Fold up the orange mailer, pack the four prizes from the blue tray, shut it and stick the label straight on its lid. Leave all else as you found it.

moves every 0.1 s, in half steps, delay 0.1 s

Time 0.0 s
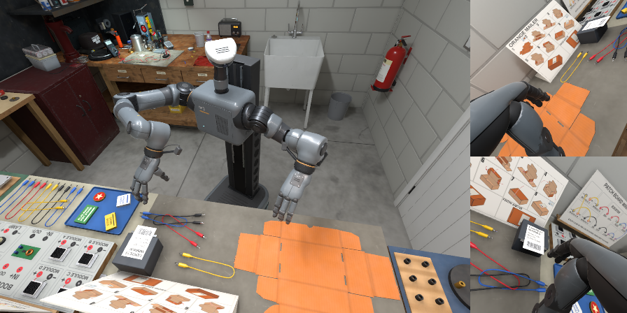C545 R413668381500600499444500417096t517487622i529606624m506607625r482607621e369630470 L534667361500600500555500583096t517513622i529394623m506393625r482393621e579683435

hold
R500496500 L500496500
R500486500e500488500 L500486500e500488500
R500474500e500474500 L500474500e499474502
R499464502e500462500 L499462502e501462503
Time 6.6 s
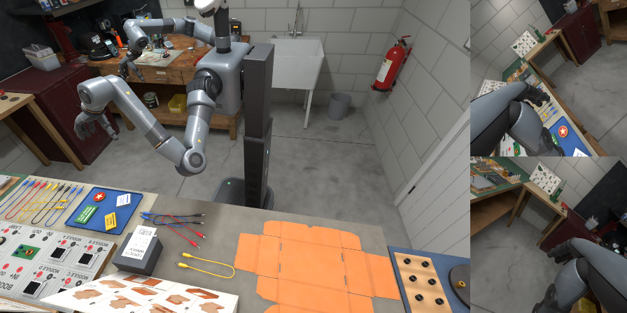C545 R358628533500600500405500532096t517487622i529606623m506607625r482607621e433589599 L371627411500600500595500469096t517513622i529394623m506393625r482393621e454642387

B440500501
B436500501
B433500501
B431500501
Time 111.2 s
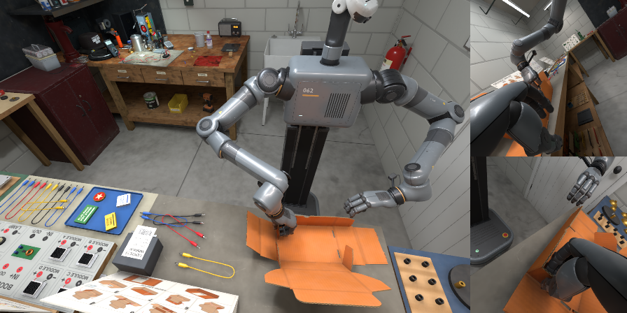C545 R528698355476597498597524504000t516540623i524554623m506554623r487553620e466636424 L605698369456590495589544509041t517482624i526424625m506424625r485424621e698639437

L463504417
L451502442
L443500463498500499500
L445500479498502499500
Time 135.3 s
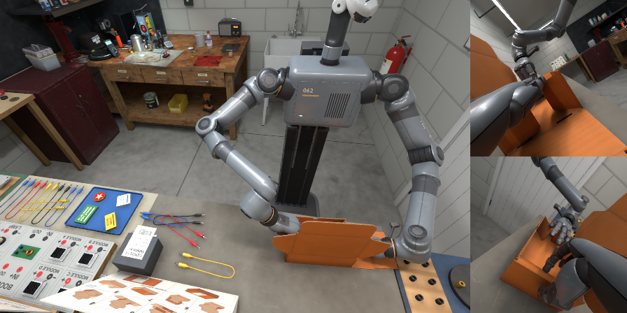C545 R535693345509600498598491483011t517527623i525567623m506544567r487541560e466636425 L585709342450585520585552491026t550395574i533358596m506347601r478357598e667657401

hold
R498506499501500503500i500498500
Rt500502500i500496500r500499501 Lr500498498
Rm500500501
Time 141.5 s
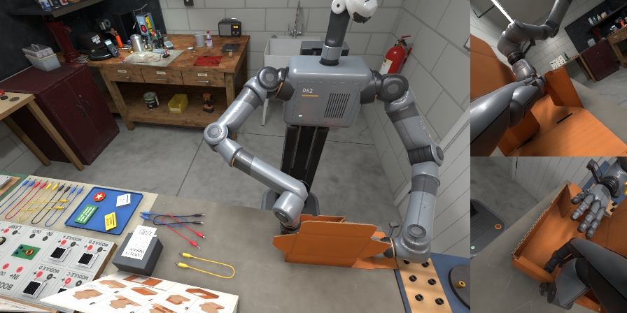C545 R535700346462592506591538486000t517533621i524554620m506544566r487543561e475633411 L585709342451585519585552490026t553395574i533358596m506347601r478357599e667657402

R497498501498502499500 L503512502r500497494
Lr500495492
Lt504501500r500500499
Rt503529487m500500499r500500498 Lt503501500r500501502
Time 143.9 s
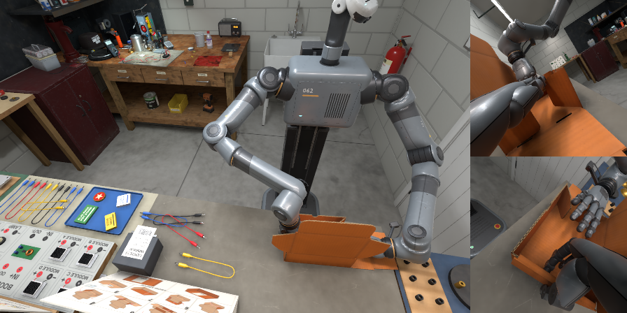C545 R534699346463593505591538485005t514531621i525560623m506545563r486544557e474633412 L585709342451585519585552490026t551395574i533358596m506347601r478356598e667657401

R493452500497500477500i500501500e470482522 Lt503501500r501503503
R492462502496500472500t501497501i500503501m500499504r500499503e469486528 Lt505501500r500499498
R493484500496500472500t502497502i501505502m500498507r500499505 Lt503501501
R494498499498500473500m500500506r500499505 Lr500495493
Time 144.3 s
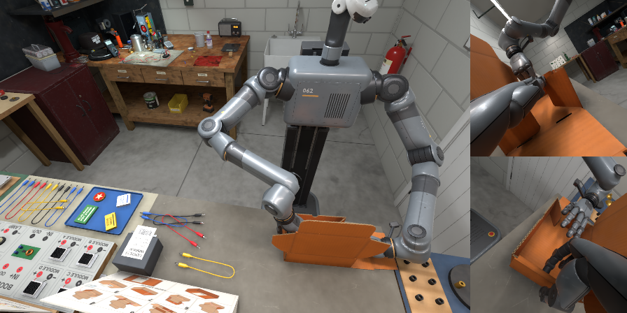C545 R533692346475597503596525485010t515527622i525562623m506544564r486543557e469630416 L585709342451585519585552490026t551395573i533358596m506347601r479360602e667657402

R494500499498500473500t501498501m500500505r500498504 Lt501500501r500496494
R491500499496500472500i500502500m500500504r500498504 Lt502501500r500496494
R490502501495500474500i500502500m500500504 Lt502500500r500497494
R495514501499500483500i500502500r500499503 Lr500497494
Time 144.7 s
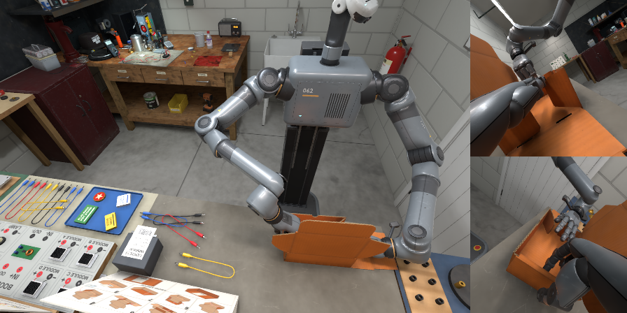C545 R532691346496600500599504484014t516524623i525567624m506544572r487541564e466632422 L585709342450585519585552490026t550395574i533358596m506347601r478357599e667657402

R498526499 Lr500501498
R501526498t501499500i500501500m500500501 Lr500498496
R501522498 Lt503501500r500499499
R500522500m500500502
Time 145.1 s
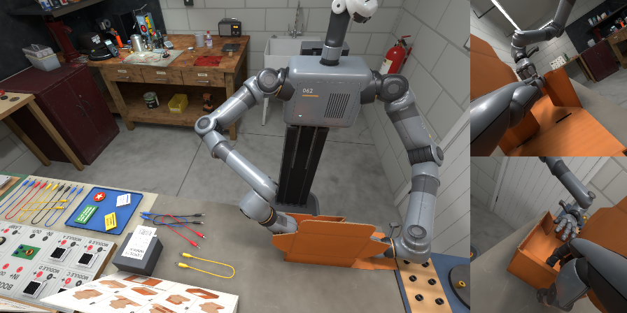C545 R532694346504600499599496485016t516524623i526569624m506544573r487540566e465635425 L585709342450585519585552490026t550394574i533358596m506347601r478356594e667657402

R498528499 Lr500500501
R496528500m500501504 Lt505502500r500501502
Rm500501505
Lr500501502
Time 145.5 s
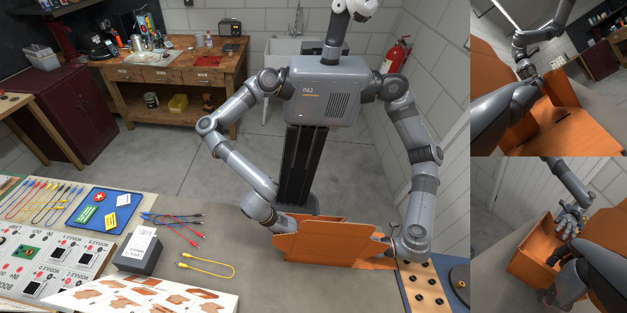C545 R533695346504600498599495485017t517523623i526569624m506543570r487540566e466636425 L585709343451585519585552490026t549394574i533358596m506347601r478354594e667657401

hold
Rm500501506 Lr500501502
Rm500501507 Lt504501501
R495522501m500501508
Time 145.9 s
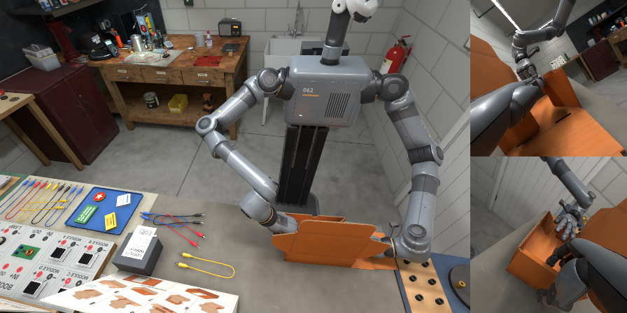C545 R533695346504600497599495485017t517523623i526569624m506544570r487540566e466636425 L585709342451585519585552490026t549395574i533358596m506347601r478355596e667657401

R496498500m500501508 Lt503501501
R496468500504502500500m500501509 L501510498
R501430498501500491500m500501507 L502492501
R503406499497502482500m500499499e478470513 L503472502t503501500r500501501e517486499
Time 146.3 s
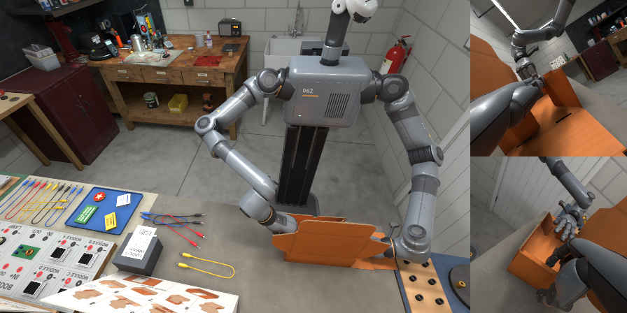C545 R532692346504600499599496484017t517523623i526569624m506544578r487540566e465635425 L585709342451585519585552490026t550395574i533358596m506347601r478356597e667657402

R505428508499510483500m500499496 L503466502
R506464518501520491500m500499495 L502474501t503500500
R507486523500526496500 L503482499t504500500r500499500
R508490521499528497500 L504482498t505501500
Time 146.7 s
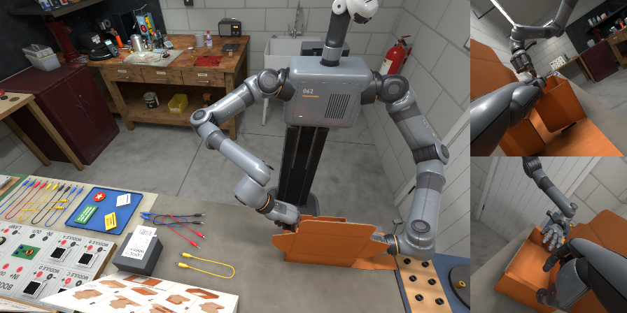C545 R533678348514599497596486477017t517523623i526569624m506544576r487540566e460629430 L586704343451585519585551490027t553396574i533358596m506347601r478357598e671655402

R508488521498528499500 L503482499
R510488522498528499500 L504484500r500500499
R510488522499528497500 L504484500r500499498
R508490521499528497500 L507482500500498500500t501500500r500500499
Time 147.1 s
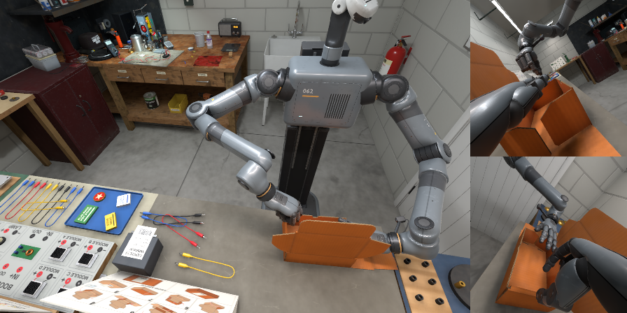C545 R535675352514599493589484457017t517523623i526569624m506544575r487540566e456626438 L586700342451585520585552490028t558397574i533358596m506347601r478356597e672653402

R509494520501530498500 L533468499496488495500
R513498517502532501500 L566450495492478493500r500501501
R518498516501532503500 L584440497491472492500
R520500517501532503500 L586440496489470491500e575444557
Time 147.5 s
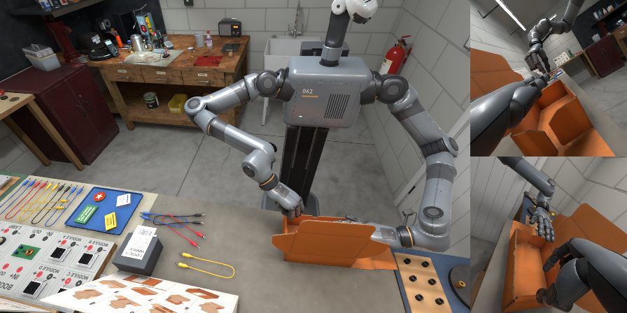C545 R537674356513599490577484438017t517523623i526569624m506544575r487540566e454625444 L594693341452587513587549496029t560398574i533358596m506347601r478356596e680649407

R516502517503534502500 L585442495489472491500e568436557
R511500513502532501500 L576444494491474492500t499499500
R505500508500522500500 L547464496494482494500
L517488499
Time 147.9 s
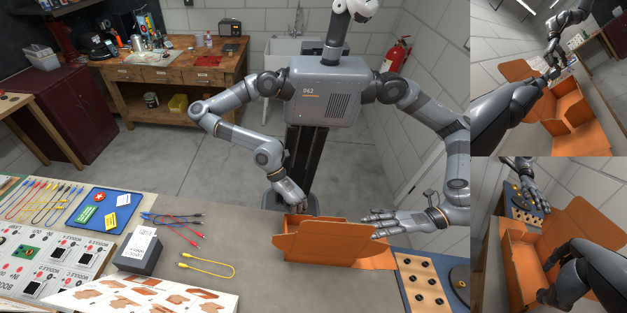C545 R540674359509599489560486421017t517523623i526569624m506544575r487540566e456632446 L612680340457590496589543512029t559397574i533358596m506347601r478356597e695636419

Lt497499500
Lt495498500
R501500498 Lt496498500
Lt497499500
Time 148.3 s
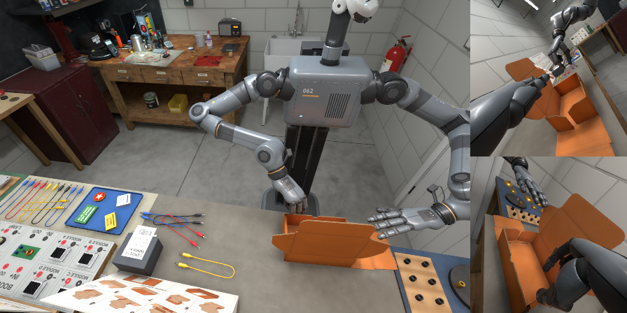C545 R540674360508599489556486419017t517523623i526569624m506544575r487540566e456634447 L614678339458591493590542514028t558397574i533358596m506347601r478356597e697635421

L501498503t501500500
L503498507
Lt499500500
Lt501500500
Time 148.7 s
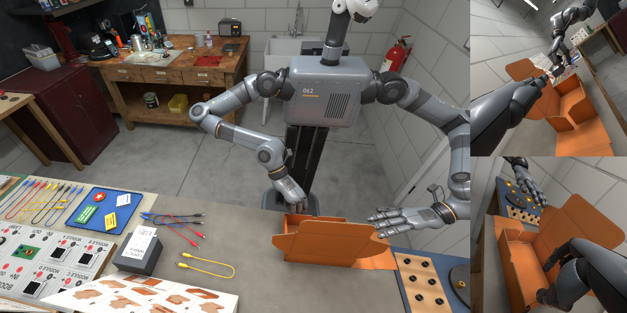C545 R540674360508599488556486419017t517523623i526569624m506544575r487540566e457634447 L615678340458591493590542514028t557396574i533358596m506347601r478356597e697634421

L500500500
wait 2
Lt506504503i500503504m500501502
Lt521526516i499511512m500510509r500504504
Lt518556535i497526522m500522517r502514513
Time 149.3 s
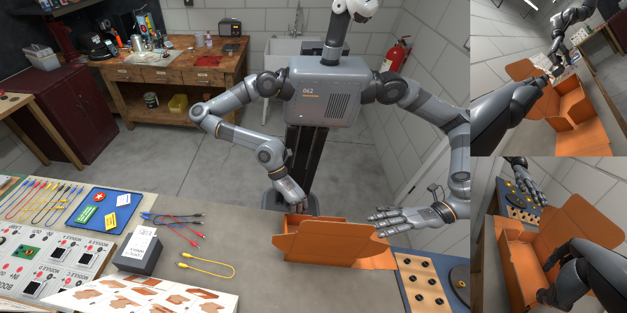C545 R540674360508599488556486419017t517523623i526569624m506544575r487540566e457634446 L615678340458591494590542514029t559397574i533358597m506347601r478356597e697634421

Lt490582545i497528520m500537519r502521517
Lt444591534i498520513m500534513r503525517
Lt445561518i498514507m500523507r502519510
Lt460534501m500510502r502516507
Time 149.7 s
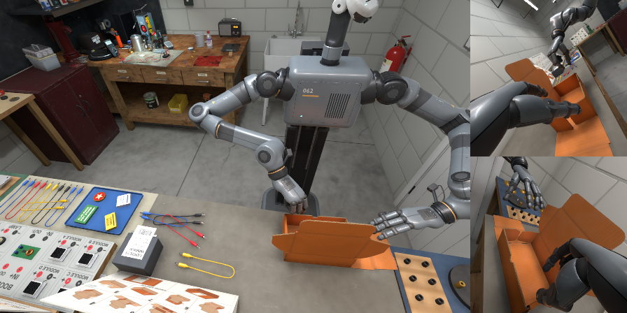C545 R540674360508599488556486419017t517523623i526569624m506544575r487540566e457634446 L615678340458591493590542514076t559477622i530386620m506383622r480377614e697634421

Lt485515496
Lt493508497
Rt500497501i500504501m500500502
Rt499488502i501514503m500503518r500499510
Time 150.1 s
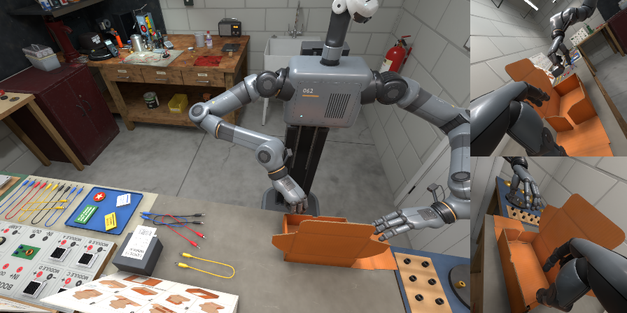C545 R540674360508599488556486419017t517523623i526569624m506544575r487540566e457634446 L615678340458591494590542514096t519512622i529394623m506393624r482392621e697634421

Rt500476501i503527501m500517537r500505532
Rt500471498i503529498m500549544r498535552
Rt500475496m500559530r495562543
Ri501511497r495560521
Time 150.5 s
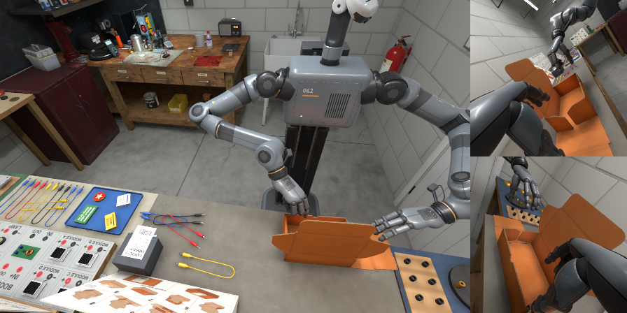C545 R540674360508599488556486419059t517502625i528595626m506560613r487545600e457634446 L615678340458591494590542514096t517513622i529394623m506393624r482392621e697634421

Rm500521501
Rm500507500r499514498
Ri500501500m500503500
hold
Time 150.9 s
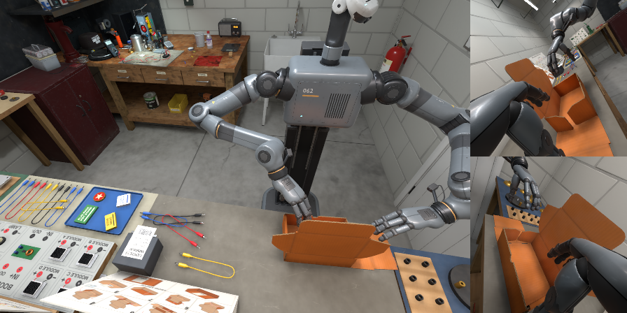C545 R540674360508599488556486419096t516487621i529605623m506606625r482605622e457634446 L615678340458591494590542514096t517513622i529394623m506393624r482392621e697634421

hold
hold
hold
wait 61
R508504502503512502500t501503502i500498501m500497500r500497500 L501500498t499494502i500501500m500502500r500502500
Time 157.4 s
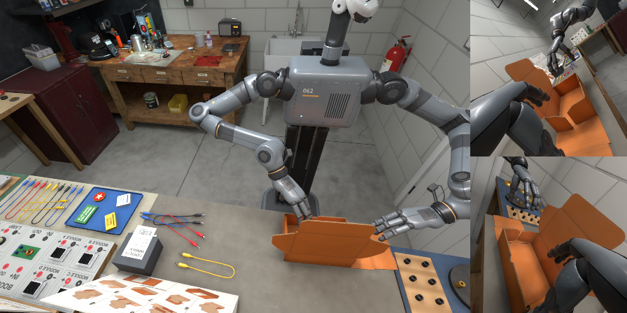C545 R540674360508599488556486419096t516487621i529606624m506607625r482607621e457634446 L615678340458591494590542514096t517513622i529394623m506393624r482392621e697634421

R517506506505526503500t500506502 L504500498500498500500t499492502i499507501m500508500r501508500
R522508506505530503500i500496501m500495500r500495500 L505500499t500489502i499509501m500512500r501512500
R522508506505530503500t500505501i500495501m500495500r500496500 L505500499501496498500t500490501i499509501m500512500r501512500
R520506505505530503500t500504501m500495500r500496500e527536474 L504500498t500490500i499511500m500512500r501511500
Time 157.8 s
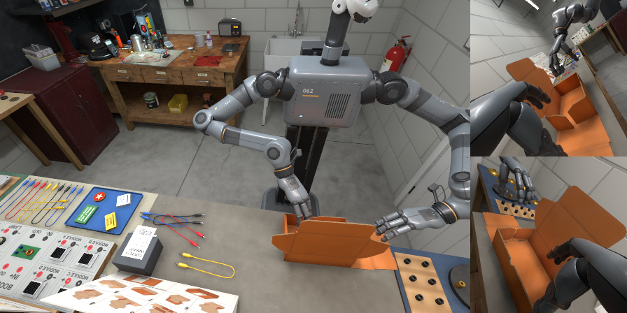C545 R544675361505599491541490409094t516492623i529601625m506603625r482602621e460640444 L616678340458591493589542515085t517503624i528402625m506402624r483402621e697634422

R520506505503530502500i500499499m500495500r500495500e528534473 L504500498t500496500i500503500m500501500r500505500
R520508505503530502500t500502500i500501498m500495500r500495500e533534473 L505500496498498499500t500484500i499510500m500504500r500505500
R520506505506530501500t500504500i500500498m500495500r500495500 L507502497t500498500i500503500m500504500r500504500
R522506506506530501500t500507500i500495498m500495500r500495500 L505502499501498498500t500495500i499508500m500511500r501509500
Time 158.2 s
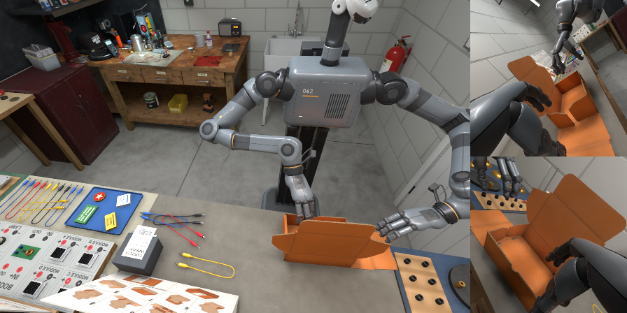C545 R548677362502600493519493402085t517495624i528596626m506596625r483596621e466648439 L617678339460591492590541517064t517491624i527412625m506409625r484411621e697634422

R520510505508530502500t500501500i500503500m500499500 L504500498501496498500t500494499i499510500m500512500r501512500
R516514496512522503500t500512501i500494501m500494500r500495500 L503498499500498500500t500498500i500504500m500504500r500505500
R514518488518514501500t500500499i500495500m500495500 L500500500t500488499i500506500m500502500r500504500
R515520483521512501500t500505499i499492499m500490500r501492500 Lt499500500i500502500m500502500r500502500
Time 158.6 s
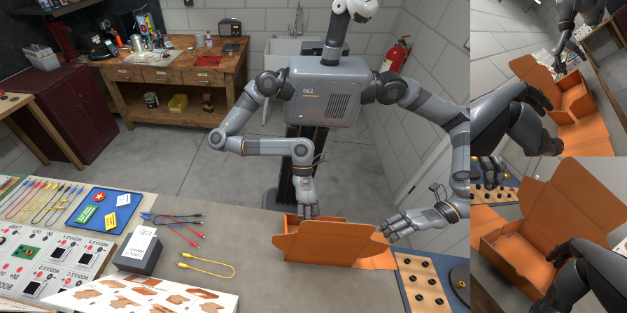C545 R552679362500600501500501400072t517504625i528592626m506591625r483591621e475654432 L618678339460591492590541518051t517487624i527420625m506419625r485421621e698633422

R515522483522512499500t500504499i499493499m500488500 Lt500497500i500505500m500505500r500503500
R514522485522512499500t500509499i499491499m500488500r501489500 Lt501493499i500506499m500504499
R512524488519510500500t500510500i499489500m500495500r501489500 Lt502478496i499512498m500506499
R509534496507500500500t500510500i499494500m500495500r500495500 Lt500498500i500502500m500501500r500501500
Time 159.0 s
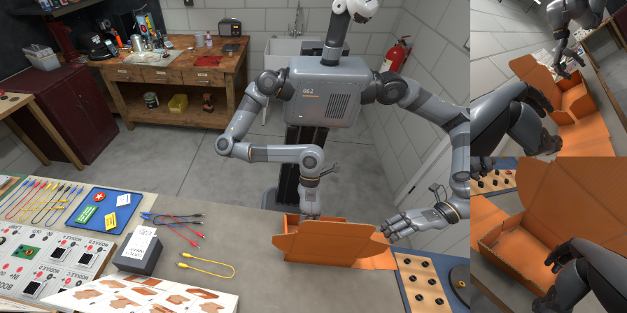C545 R555684359502598517491518402053t517510624i527581625m506578625r484581621e482657425 L617678338460591492590541518039t517480623i526426624m506424624r485423621e698633422

R503548507494492499500t500510500i500495500m500495500r500495500 Lt499507501i500496501
R499554513488488497500t500503500i500495500m500495500r500495500 Lt499512502
R501550514488486497500t500503500m500497500
R500532507t500503500i500498500
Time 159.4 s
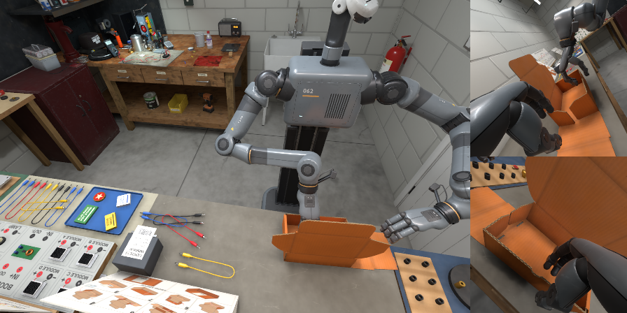C545 R556694360502599514497514401038t517519624i526574625m506573625r485573621e482659428 L617678339460591492590541518040t517481624i526425625m506424624r485424621e698633422

Rt501514498i500494499m500496499e493496503
Rt500501500i500499500m500499500
Rt500507498i500494499m500496499r501494500 L502500501
Rt499499500i500499500m500499500r500497500
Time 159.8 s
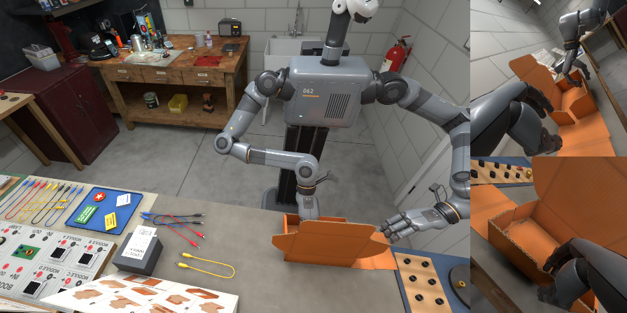C545 R556697361502599513499513401028t517526623i526570624m506570624r485572621e481659430 L617678338460591492590541518041t517482624i526424625m506424624r485424621e698633422

Rt500503500i500496500m500496500r500495500
Rt500501501m500496501r500495500 L498500499
Rt500502501i500497501r500495500
R500500500t500503500i500496500m500495500r500494500
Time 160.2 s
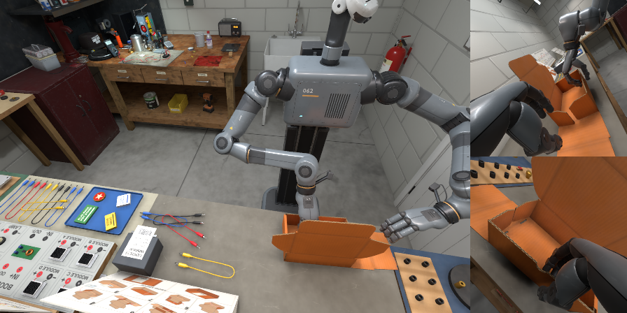C545 R556697361502599512499512401022t517528623i525566624m506566625r486565621e481659430 L617678339460591492590541518041t517482624i526424625m506424624r485424621e698633422

Rt500504500i500495500m500494500r500494500
Rt500504500i499494500m500494500r500494500
Rt500504500m500495500r501494500
Rt500504500i500495500m500494500r501494500
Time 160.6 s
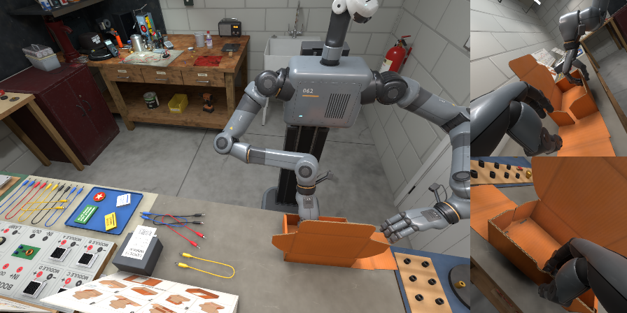C545 R556697361502599512499512401012t517532624i525561625m506560625r486558621e481659430 L617678339460591492590541518041t517482624i526424625m506424624r485424621e698633422

Rt500504500i499494500m500494500r500494500
Rt500504500i499494500m500494500
Rt500504500i499494500
Rt500502499i500497499m500498499r500499500
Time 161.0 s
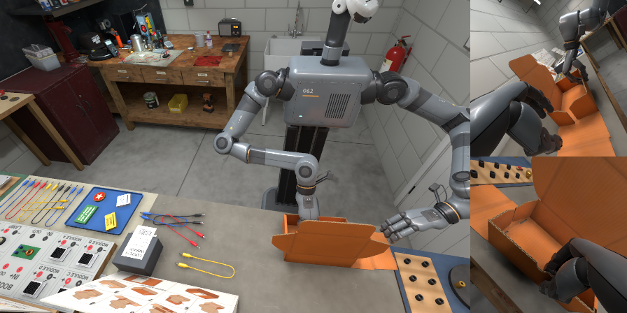C545 R556697361502599512499512401001t517536624i524555625m506553625r487551621e481659430 L617678339460591492590541518041t517482624i526424625m506424624r485424621e698633422

Rt502516494i499490496m500495497r500496500
Rt504529487i499484492m500492495
Rt505535482i498480490m500490495
Rm500490495r501493497
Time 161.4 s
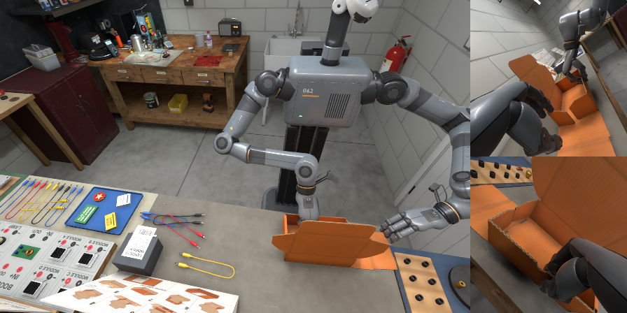C545 R556697361502599512499512401000t517538623i524553625m506552624r487550622e481659430 L617678339460591492590541518041t517482624i526424625m506424624r485424621e698633422

Ri498480490r501492496
hold
hold
R500500500500500500500r500494497
R495500501 L495500501
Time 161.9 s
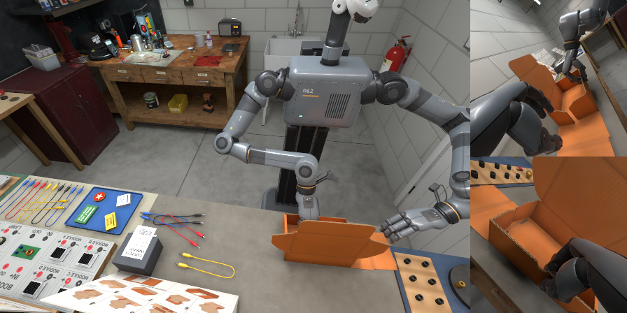C545 R556697361502599512499512401000t517538623i524552625m506551624r487549622e480659430 L617678339460591492590541518041t517482624i526424625m506424624r485424621e698633422

R473500502503502499500 L469498505500502500500
R450500505505502499500 L443496510499504502500
R439500505507502500500 L427496512499506502500e487510476
R436500506507504500500 L425496513499506502500e484510472
